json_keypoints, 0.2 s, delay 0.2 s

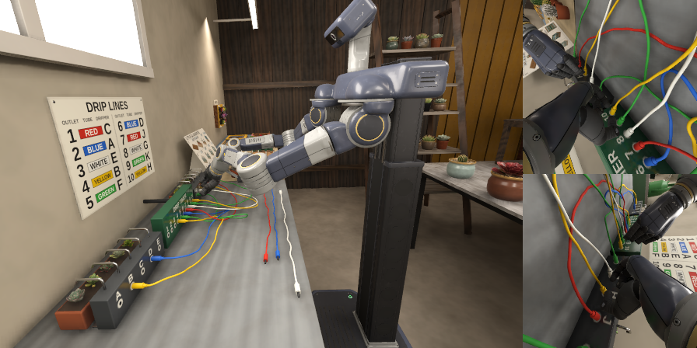R 630 -309 56, 67 -2 -74, 2 100 -1, 10, tips 17 30 107, 18 65 108, 6 43 74, -10 40 66, -21 39 59. L 617 -119 67, 67 24 -70, -3 95 30, 9, tips 18 -30 107, 18 -64 108, 7 -44 74, -10 -40 66, -22 -39 59. Base. Camera 331 846 458, 3 -95 -30, -100 -2 -4
{"right": {"points": [550.0, -305.9, 145.2, 630.1, -323.3, 56.3, 630.8, -293.8, 56.0], "thumb": [17.3, 29.6, 106.5], "index": [17.5, 64.7, 107.7], "middle": [6.1, 43.5, 73.9], "ring": [-10.0, 39.7, 65.9], "little": [-21.4, 39.4, 59.2]}, "left": {"points": [536.3, -148.4, 151.3, 616.4, -105.5, 71.5, 617.2, -133.3, 62.7], "thumb": [17.7, -29.8, 106.8], "index": [17.7, -64.4, 107.6], "middle": [6.6, -43.5, 74.0], "ring": [-10.1, -40.3, 66.2], "little": [-21.8, -38.9, 59.4]}, "base": [0.0, 0.0, 0.000]}

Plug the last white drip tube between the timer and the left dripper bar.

{"right": {"points": [512.0, -281.6, 168.1, 583.9, -321.8, 79.7, 591.2, -293.4, 77.6], "thumb": [17.1, 29.5, 106.7], "index": [17.6, 64.3, 107.5], "middle": [6.5, 44.1, 74.1], "ring": [-10.0, 39.6, 65.7], "little": [-20.9, 39.5, 58.5]}, "left": {"points": [495.2, -83.1, 165.0, 566.3, -25.5, 86.0, 573.5, -52.8, 78.0], "thumb": [17.8, -29.8, 106.8], "index": [17.3, -64.4, 107.4], "middle": [6.6, -43.6, 74.2], "ring": [-10.1, -40.3, 66.3], "little": [-21.5, -38.8, 59.3]}}
